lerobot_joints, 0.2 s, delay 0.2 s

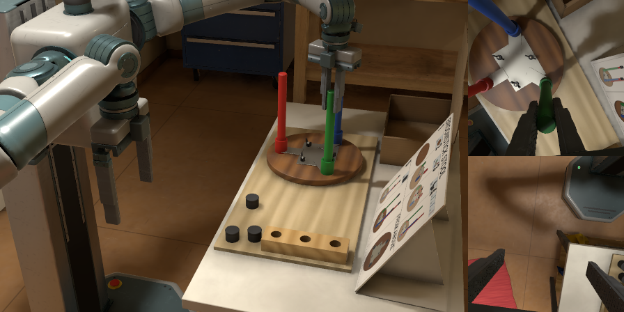R joints 99 81 -66 140 -63 109 -115, 329 -391 330, 0 1 -100, 2 100 1, 128. L joints 98 46 -93 103 96 -92 -55, 601 261 237, 0 0 -100, 93 -38 0, 23. Torso joints 663. Base. Camera 776 -1236 944, -25 83 -50, 96 27 -2
{"right_j1.pos": 98.5, "right_j2.pos": 81.2, "right_j3.pos": -66.1, "right_j4.pos": 140.1, "right_j5.pos": -63.5, "right_j6.pos": 108.7, "right_j7.pos": -114.9, "right_grip.pos": 100, "left_j1.pos": 98.2, "left_j2.pos": 45.9, "left_j3.pos": -93.0, "left_j4.pos": 102.6, "left_j5.pos": 96.0, "left_j6.pos": -91.7, "left_j7.pos": -55.4, "left_grip.pos": 18, "t1.pos": 663.2, "forward.pos": 0.0, "left.pos": 0.0, "turn_left.pos": 0.0}

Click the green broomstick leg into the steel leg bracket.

{"right_j1.pos": 98.4, "right_j2.pos": 80.6, "right_j3.pos": -66.2, "right_j4.pos": 139.5, "right_j5.pos": -63.6, "right_j6.pos": 108.8, "right_j7.pos": -114.9, "right_grip.pos": 100, "left_j1.pos": 96.9, "left_j2.pos": 45.9, "left_j3.pos": -94.5, "left_j4.pos": 102.4, "left_j5.pos": 94.9, "left_j6.pos": -89.6, "left_j7.pos": -55.8, "left_grip.pos": 0, "t1.pos": 662.1, "forward.pos": 0.0, "left.pos": 0.0, "turn_left.pos": 0.0}
